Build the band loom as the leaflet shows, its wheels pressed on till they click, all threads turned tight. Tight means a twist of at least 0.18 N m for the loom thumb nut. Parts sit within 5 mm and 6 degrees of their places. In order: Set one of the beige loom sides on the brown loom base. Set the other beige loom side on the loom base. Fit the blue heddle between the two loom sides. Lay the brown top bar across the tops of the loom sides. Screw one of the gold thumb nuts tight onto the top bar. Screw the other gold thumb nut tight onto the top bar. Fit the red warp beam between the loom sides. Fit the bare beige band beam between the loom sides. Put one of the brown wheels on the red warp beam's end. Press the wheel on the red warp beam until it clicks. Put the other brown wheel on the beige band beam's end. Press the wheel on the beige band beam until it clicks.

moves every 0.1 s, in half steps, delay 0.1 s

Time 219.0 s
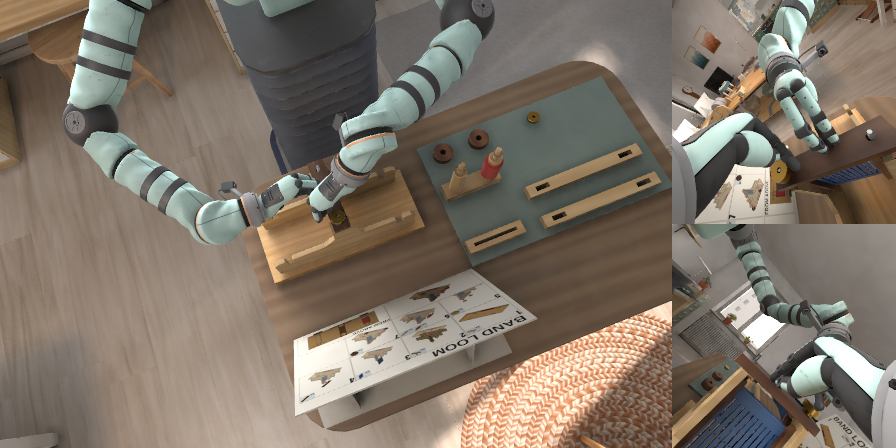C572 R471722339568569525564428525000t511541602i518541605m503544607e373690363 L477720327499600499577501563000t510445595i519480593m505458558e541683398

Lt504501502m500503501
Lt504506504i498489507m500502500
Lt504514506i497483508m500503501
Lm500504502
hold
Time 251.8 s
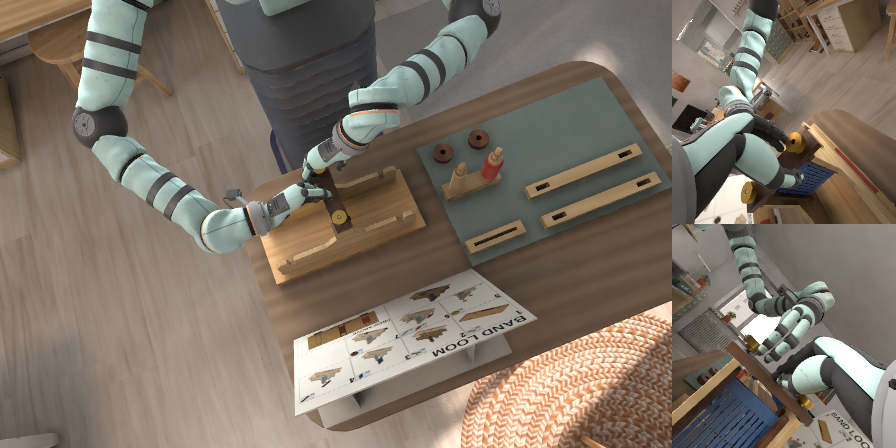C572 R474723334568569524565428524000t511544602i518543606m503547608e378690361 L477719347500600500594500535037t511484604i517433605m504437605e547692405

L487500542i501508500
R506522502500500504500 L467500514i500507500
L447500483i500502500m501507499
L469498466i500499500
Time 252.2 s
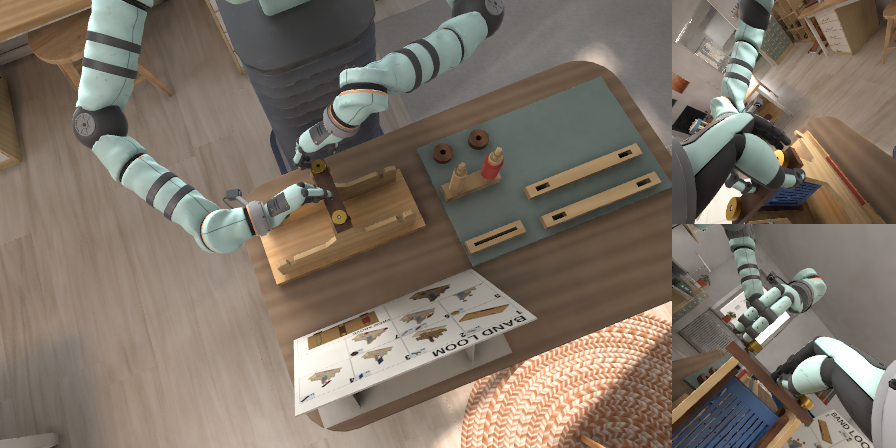C572 R474723334568570524565428525000t510544601i518543606m503548608e378690361 L471719354500600500594500535036t513485604i518437605m504435605e547693406

L506498461m500501500
L518498457m500499500
Rt503497501 L520498458t494498500
L540500478t491494500
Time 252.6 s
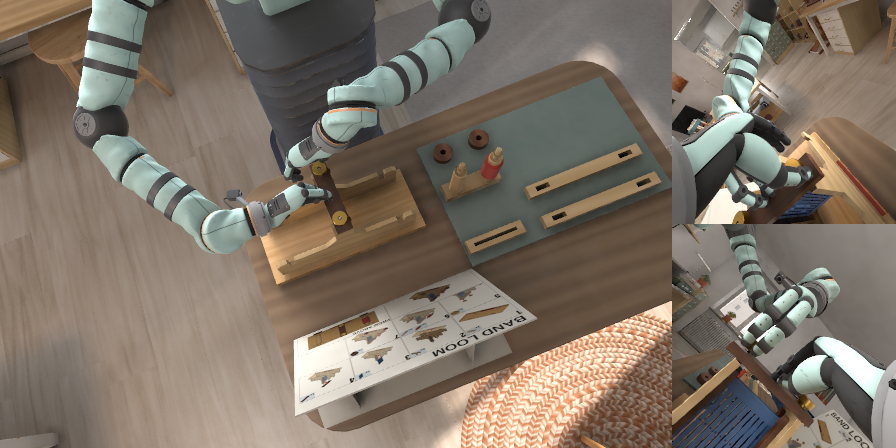C572 R474723334568570524565428525000t510544601i518543606m503548608e378690361 L469719346501600500594499535041t522490605i518436605m504437605e541691402

L558500509t491490499
L536500533t497496499e538516527
L501498543t500499500e517518518
L489498547i501505500
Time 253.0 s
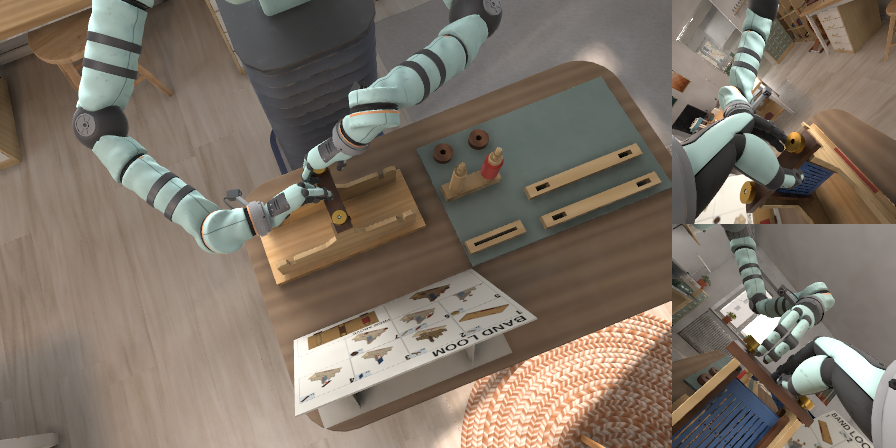C572 R474723335568569525565428525000t510544601i518543606m504548608e378690361 L477720347500600500594500535037t511484604i517432605m504436605e547692405

L487500542i501508500
L465500513i500507500m501507500
L447500483i500502500m500508499
L469498466i500499500m500503500
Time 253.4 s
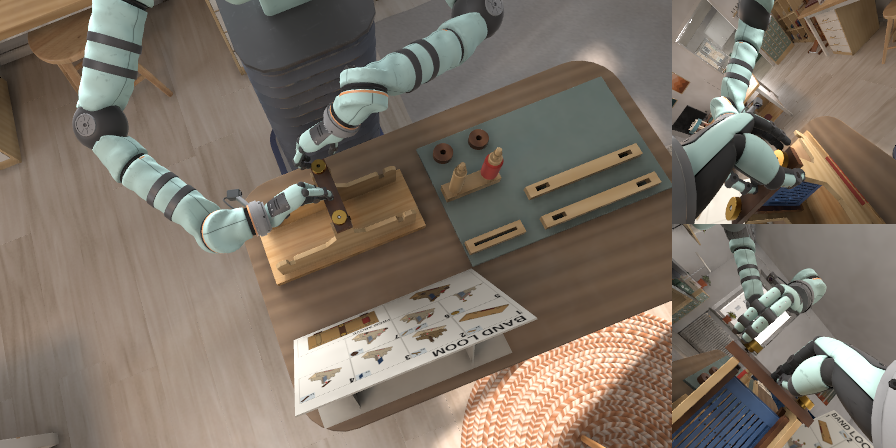C572 R474723335568570524565428525000t510544601i518543606m503548608e378691361 L471720354500600500594500535036t512484604i518437605m504435605e547694406

L506498461m499500500
L518498457t498500500m500499500
L519498455t494499500
L540500478t491494500
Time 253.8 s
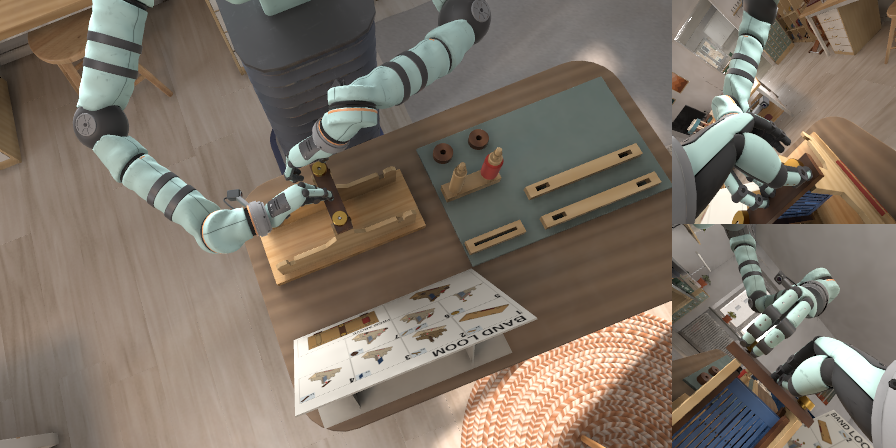C572 R474723334568570524565428525000t510544601i518543606m503548608e378691361 L469720346501600500594499535041t521490605i518436605m503437605e541691402

L558500509t492491499
L536500533t498496499
L501498543t500499500
L489498547t502501500i501505500e511516516
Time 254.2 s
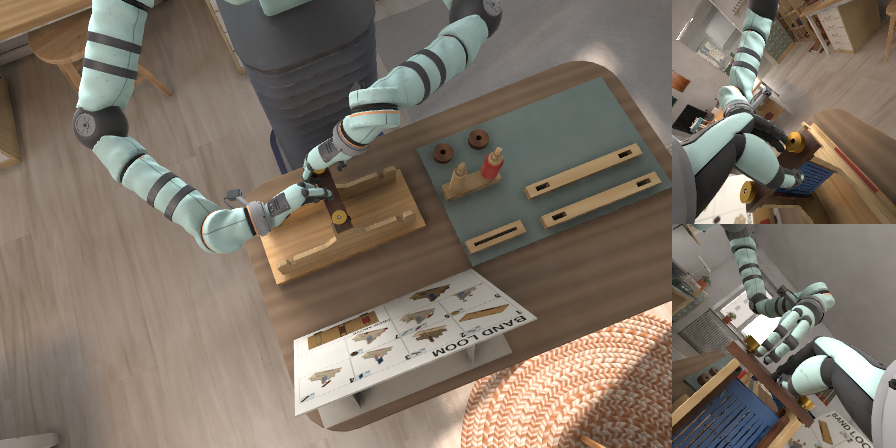C572 R474723335568569525565428525000t510544601i518543606m504548608e378691361 L477720347500600499594500535037t511484604i517432606m504437605e547692405

L485500542i501509499
L464500515i500508499
L447500483i500502500m501507499
L471500464i500499500m500502500
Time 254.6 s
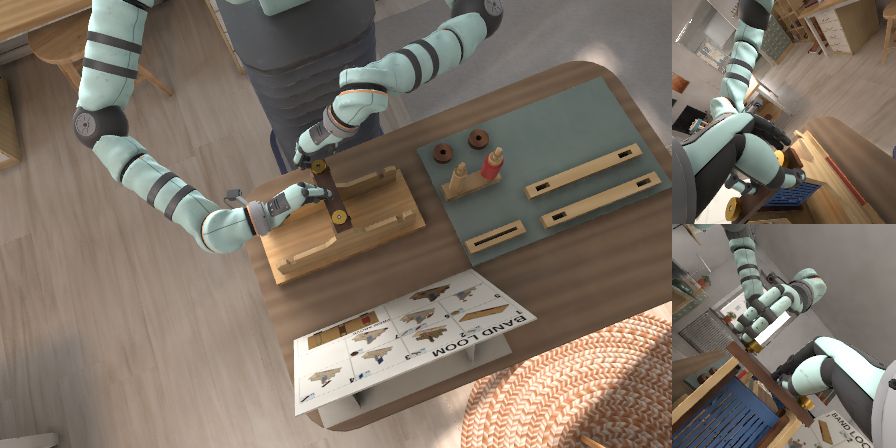C572 R474723335568570525565428525000t510544601i518543606m504548608e378691361 L471720354500600499594500535036t512485604i518438605m503435605e547694406

L506498461
L516498456
L518498457t494498500m500499500
L539498480t491493500
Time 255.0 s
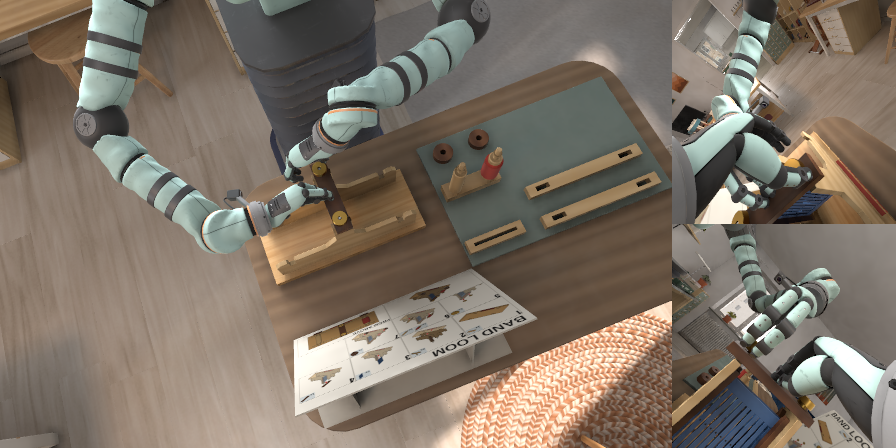C572 R474723334568570524565428525000t510544601i518543606m503548609e378690361 L469720346501600500594499535042t521491605i518437605m503437605e541691402

L558500509t492490499
L537500531t498496499
L501498543t500499500
L488500549t502501500
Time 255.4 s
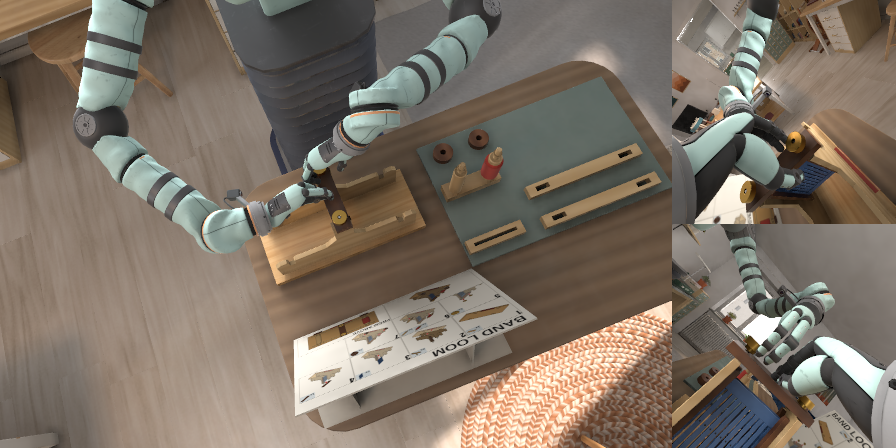C572 R474723335568569525565428525000t510544601i518543606m504548609e378691361 L477720347500600499594500535037t510484604i517432605m503436605e547692405

L485500542i501509500m500501500
L464500515i500508500e477508492
L447500483i500502500m501508499e448500474
L469498466i500499500m500503499e460492477
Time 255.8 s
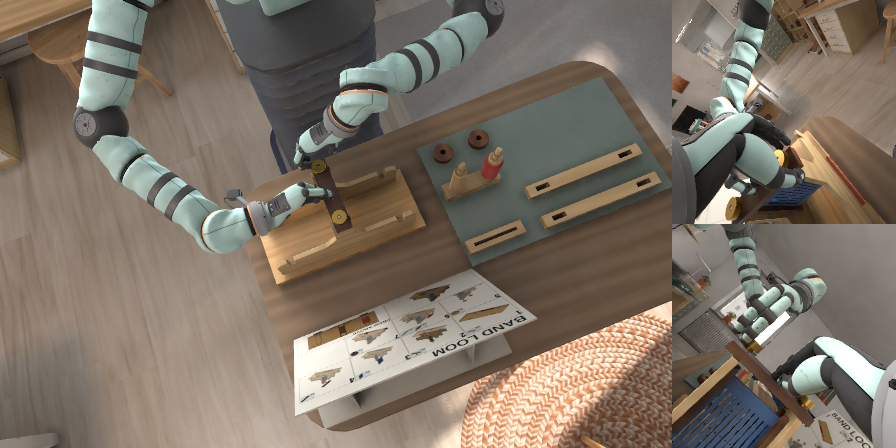C572 R474723335568570525565428525000t510544601i518543606m503548609e378691361 L471720354500600499594500535036t512484604i518438605m503435606e547694406

L504498460m500501500
L516500456m500499500
L518500457t494498500
L540498478
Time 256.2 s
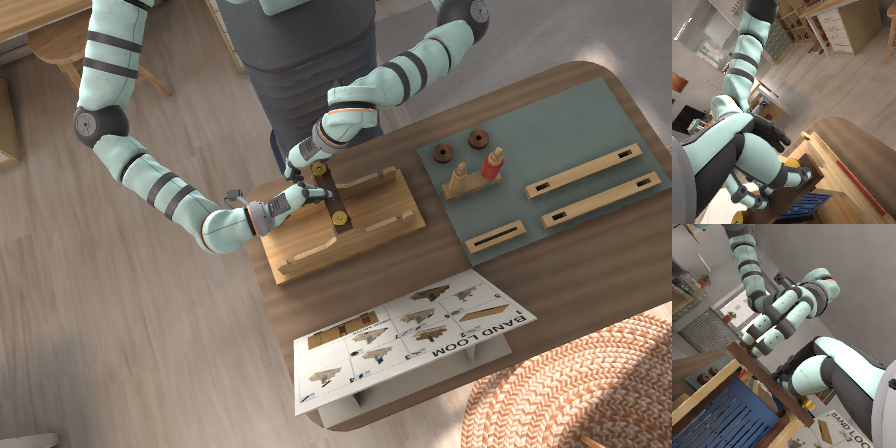C572 R474723334568570524565428525000t510544601i518543606m503548609e378690361 L469720346500600500594499535041t521491604i518437605m503437605e541692402

L558498509t492490499
L536500533t498496500
L501500543t500499500
L489500547t502501500
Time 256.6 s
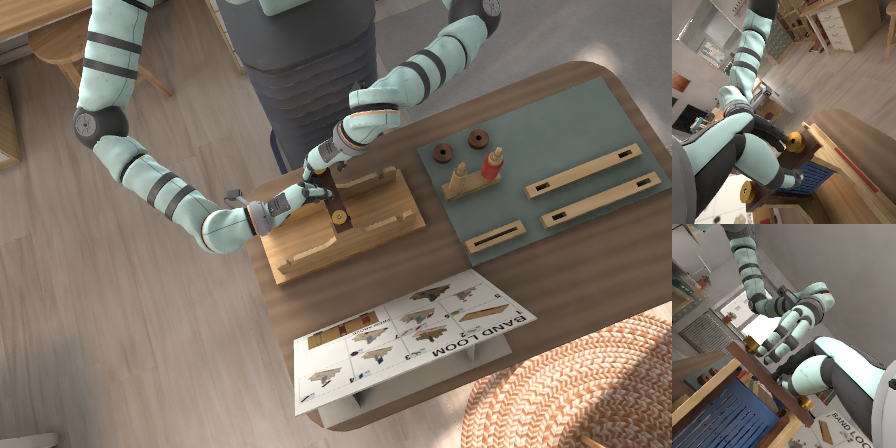C572 R474723335568569525565428525000t510544601i518543606m504548609e378691361 L477720347500600499594500535037t511484604i517432605m503436605e547692405

L485500542i501509500
L464500515t501501500i500507500m501507499
L447498483i500502500m501507499
L468498465i500499500m500502500e457496477
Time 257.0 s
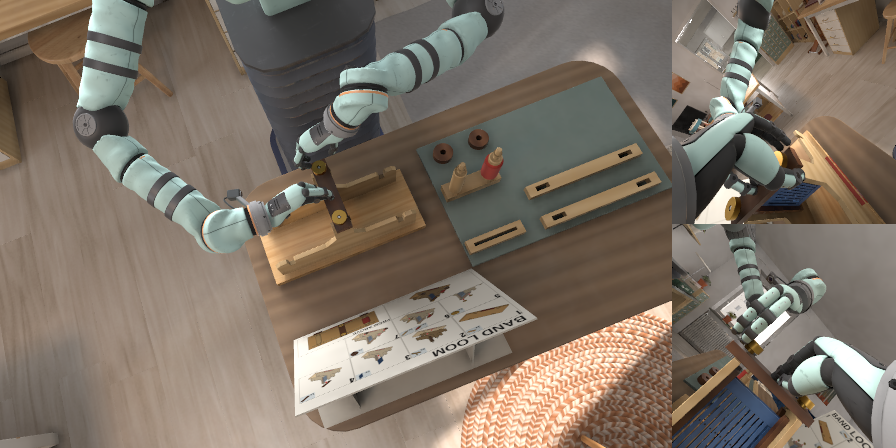C572 R474723335568570525565428525000t510544601i518543606m504548609e378690361 L471720354500600499594500535036t512485604i518438605m503435605e547693406

L504500460
L518500457m500499500
L517500459t494498500
L519500493
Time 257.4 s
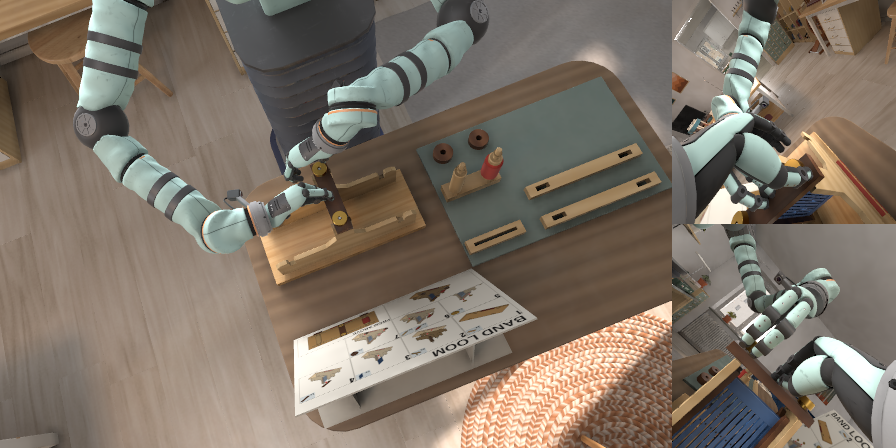C572 R474723334568570524565428525000t509544601i518543606m503548609e379690361 L469720346500600500594499535041t521491605i518437605m503437605e541692402

L519500529t492490499
L515498529t495492499
L509498513t499498500
Lt502501500
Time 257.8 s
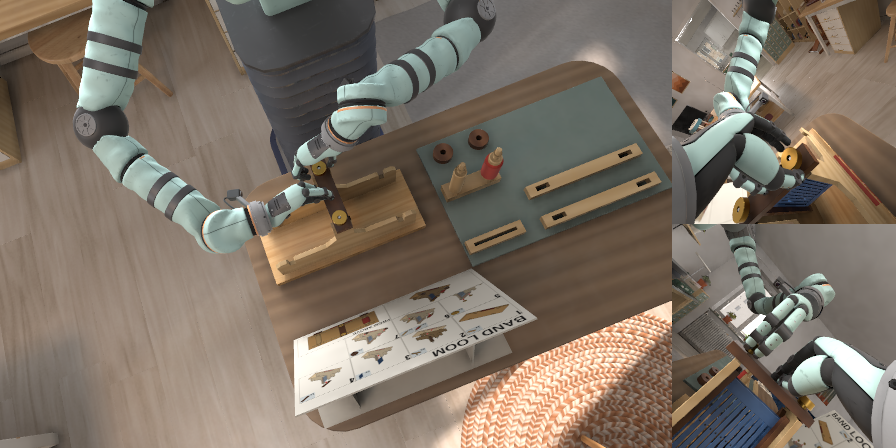C572 R474723335568569525565428525000t510544601i518543606m504548609e378691361 L472720348500600500594500535035t510484604i518437605m504436605e545693404

hold
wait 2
L501498498
L499498497
hold
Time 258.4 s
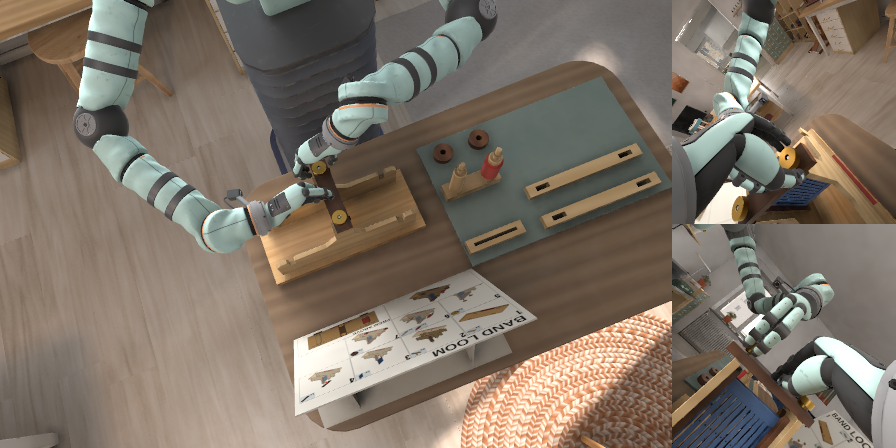C572 R474723335568569525565428525000t510544601i518543606m504548609e378691361 L472720349500600500594500535036t512485604i518437605m504436605e545693404

hold
hold
L525498483
L543498473
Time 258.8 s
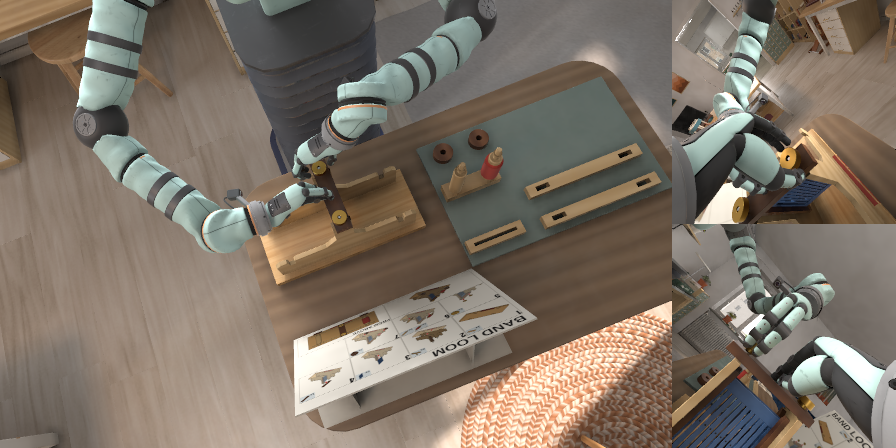C572 R474723335568569525565428525000t510544601i518543606m504548609e378691361 L473720348500600500594500535036t512485604i518437605m504436605e545693404

L523500498
L495500530
L488500545i500505499
L487498542i501508499
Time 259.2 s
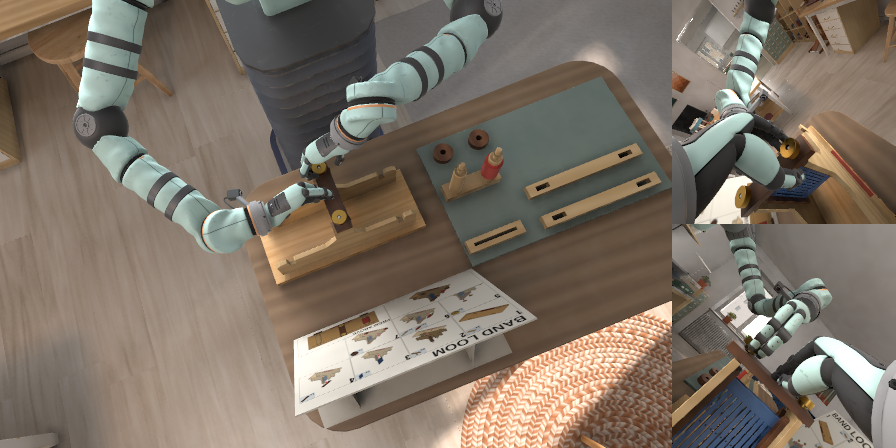C572 R474723335568569525565428525000t510544601i518543606m504549609e378691361 L475720350500600500594500535040t512485604i517431606m503434606e547692405

L464500515i500507499m501505499
L447500483i500501500m501507499
L469498466m500502500
L506498461e480496490
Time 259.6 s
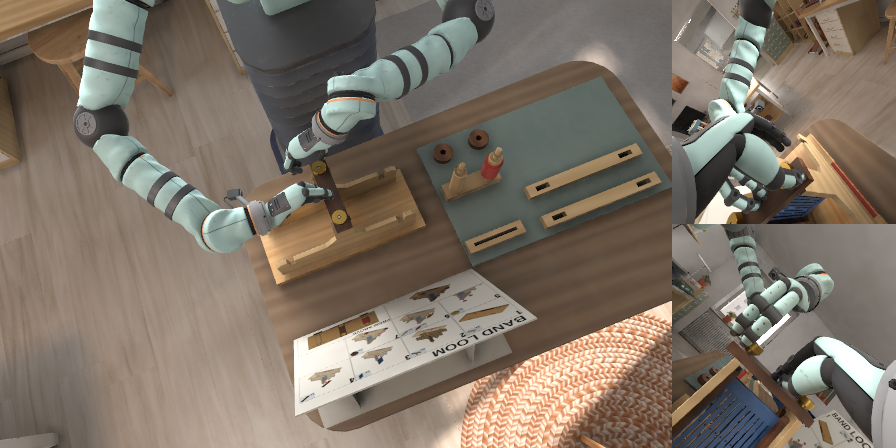C572 R474723335568570525565428525000t510544601i518543606m504548609e378690361 L467720351501600500594499535035t513485604i518438605m504437605e543693404

L516498456
L518500457t492497500i500499500
L539500480t491491500
L557498511t494490500
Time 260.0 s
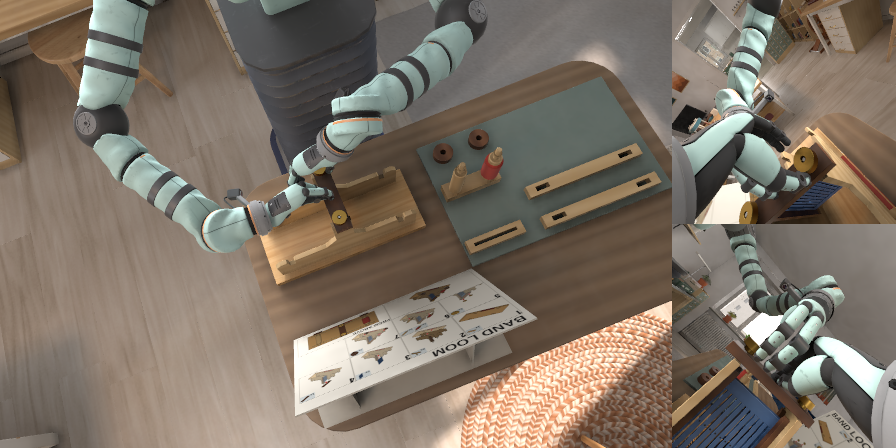C572 R474723335568570524565428525000t510544601i518543606m503548609e378690361 L471720343500600500594500535039t514489604i518437605m504437605e540691401

L536498533t499497500
L501500543t501500500
L487500546i501503500
L485500542i501508500
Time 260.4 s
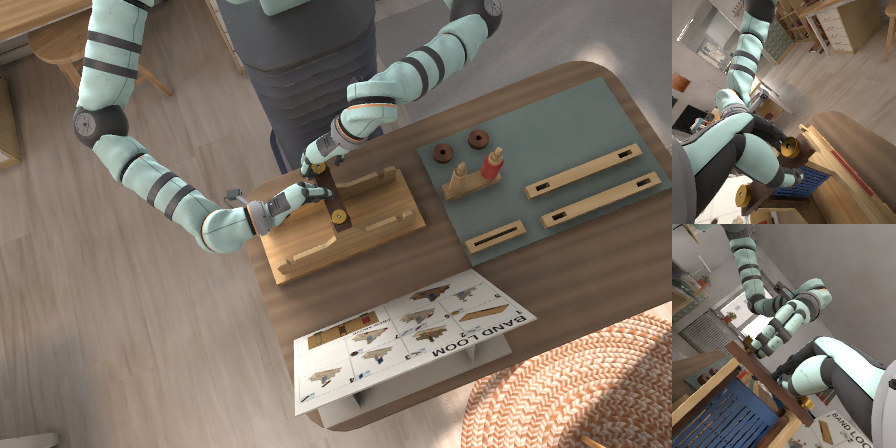C572 R474723335568569525565428525000t510544601i518543606m504549609e378690361 L475720350500600499594500535039t512484604i517430605m503434606e547693405

L464500515i501507500
L447500483i500502500m501507499
L469500466m500502499
L504498460i500499500
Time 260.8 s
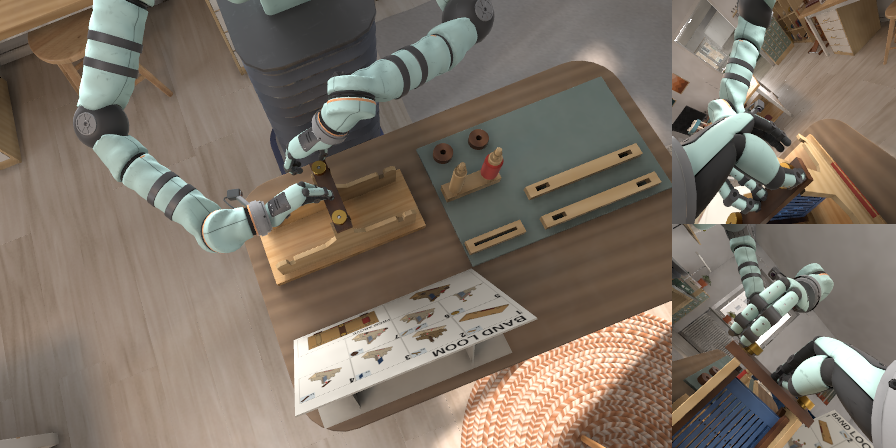C572 R474723335568570524565428525000t510544601i518543606m503548609e378690361 L467720351501600500594499535035t513485604i518438605m504437605e543693404

L516498456i500499500m500499500
L519498455t492497499
L540498478t491491499e513504506
L557500511t493490499
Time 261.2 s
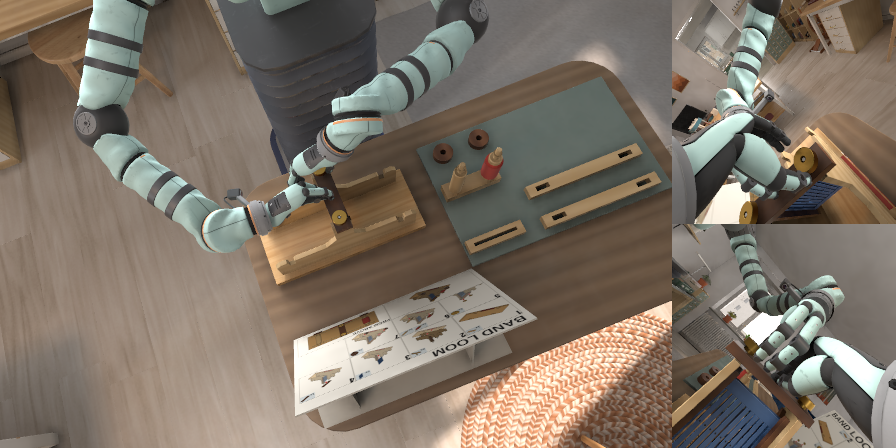C572 R474723335568570524565428525000t510544601i518543606m504548609e378690361 L471720343500600500594500535040t514489604i518437605m504437605e540690401

L536500533t499497500
L501498543t500500501
L487500546
L485500542t501501500i501508500
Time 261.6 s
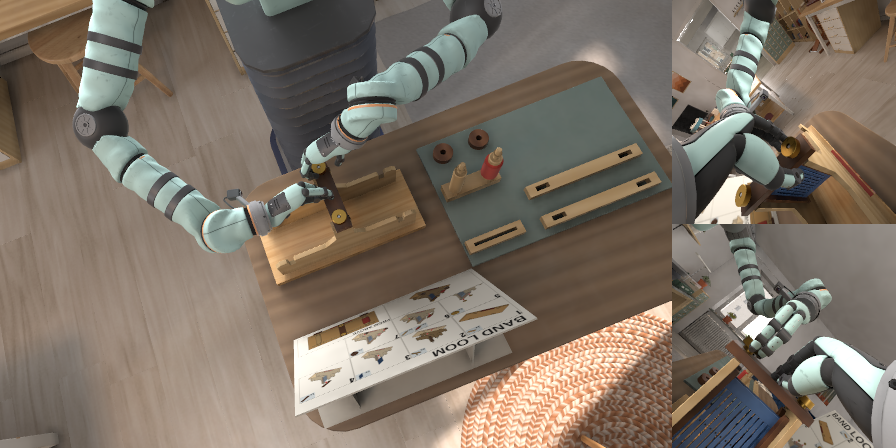C572 R474723335568569525565428525000t510544601i518543606m504549609e378691361 L475720350500600499594500535040t512484604i517430605m503434606e547693405

L464500515i501507500m501506499
L447500483i500502500m501507499
L468498465m500502500
L504498460i500499500
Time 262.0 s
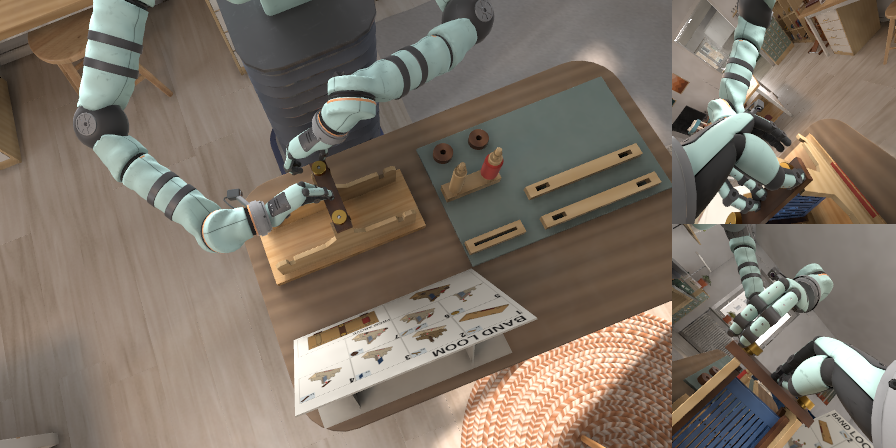C572 R474723335568570524565428525000t510544601i518543606m503549609e378691361 L467720351501600500594499535035t513485604i518438605m504437605e543693404

L518498457i500499500
L519498455
L539500480t491491500
L557500511t494490500
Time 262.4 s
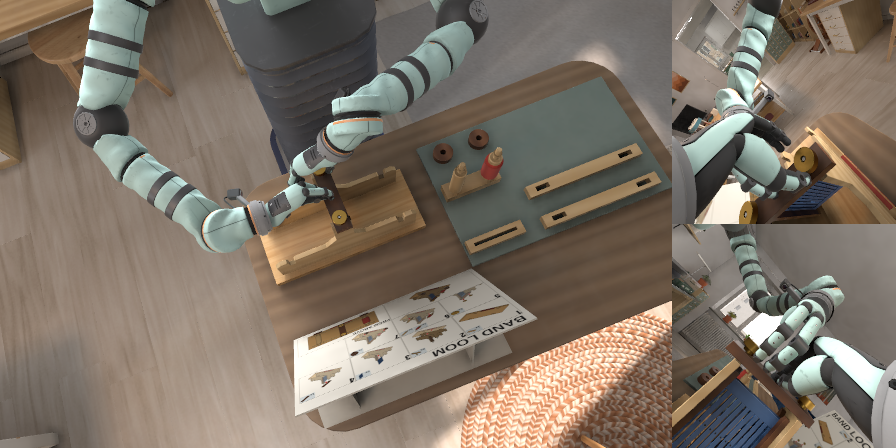C572 R474723335568570524565428525000t509544601i518543606m504548609e378691361 L471720343500600500594500535039t514489604i518437605m504437605e540691401

L536498533t499497500e535516527
L501498543t501500500
L487500546
L486500541i501508500
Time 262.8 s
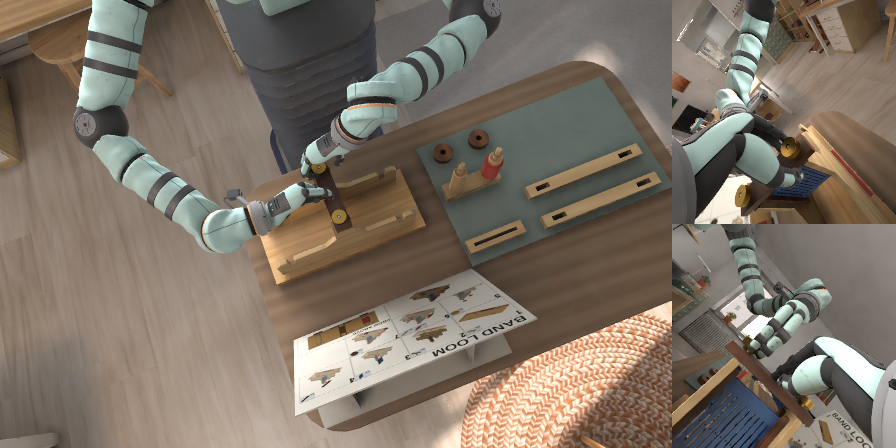C572 R474723335568569525565428525000t510544601i518543606m504549609e378690361 L475720350500600499594500535039t512484605i517430606m503434606e547693406

L465500513i501507499
L447500483i500502500m501507499
L469498466i500499500m500502499
L506498461
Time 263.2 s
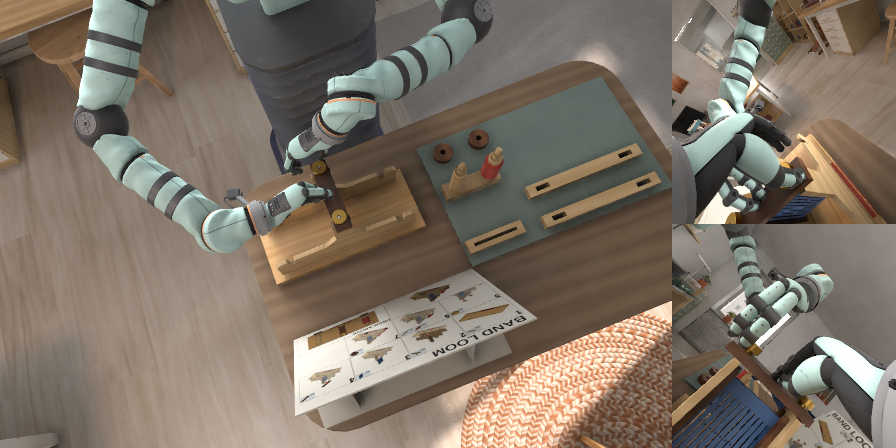C572 R474723335568570525565428525000t510544601i518543606m504548609e378690361 L467720351501600500594500535035t513485605i518438605m503437605e543693404

L516498456t497499500m500499500
L519500455
L541500477t490493500
L558500506t489489499
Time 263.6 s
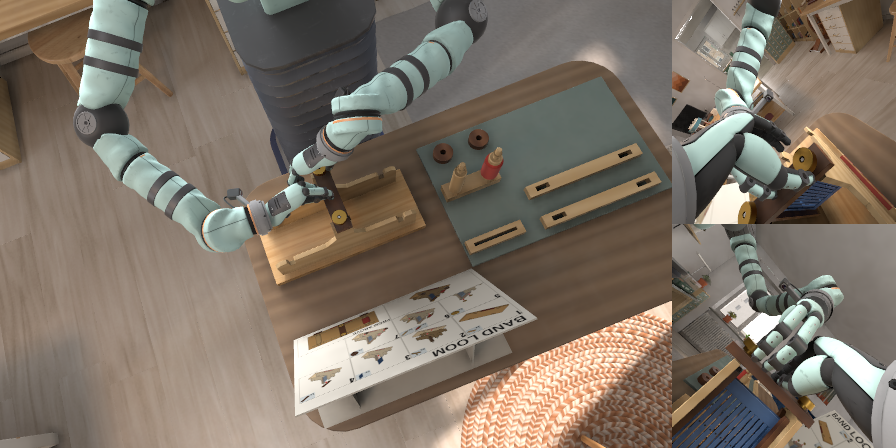C572 R474723335567570524565428525000t509544601i518543606m504548609e378690361 L471720343500600500594500535041t516490605i518436605m503436605e540691401

L535498530t496496499
L501498543t499499500
L487500546t502501500e511518516
L485500542i501508499
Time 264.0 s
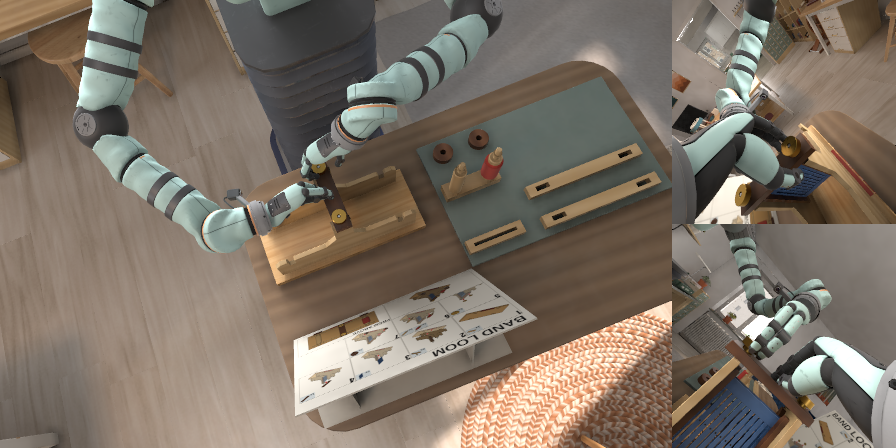C572 R474723335568569525565428525000t510544601i518543606m504549609e378690361 L475720349500600499594500535039t511484604i517429606m503435605e547693406

L463500517t501501500i501508499m502504499
L446498484i500503500m502507499
L469498466i500500501
L507500459m500501500
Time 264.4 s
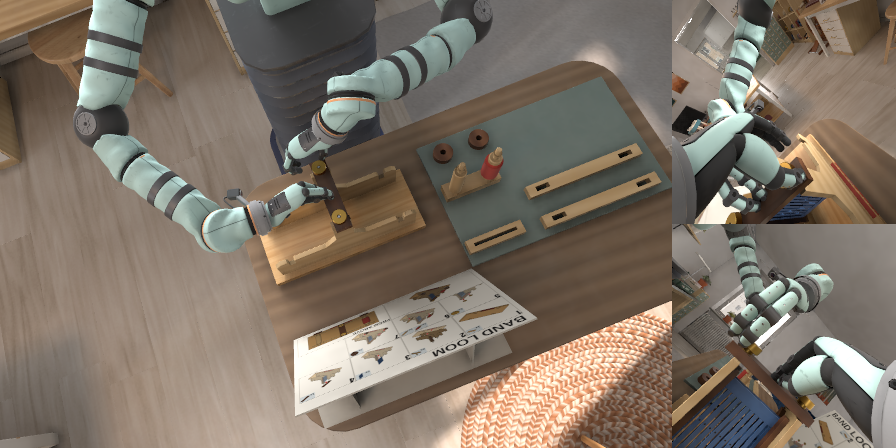C572 R474723335568570525565428525000t510544601i518543606m504549609e378690361 L467720351500600500594500535036t513485604i518438605m504437605e543694404

L518500454i500499500m499499500
L518500454t491496500
L541498477t490492500
R503522499 L558498509t491489499
